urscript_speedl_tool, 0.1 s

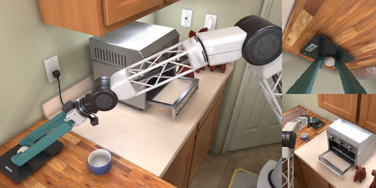R -453 677 619, -80 59 -7, 9 1 -100, 60. Camera 1641, 0 56 83, 100 0 0

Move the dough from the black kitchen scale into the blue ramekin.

speedl(in_tool([0.000, 0.000, 0.000, 0.00, 0.00, 0.00]), a=5)
rq_move(208)
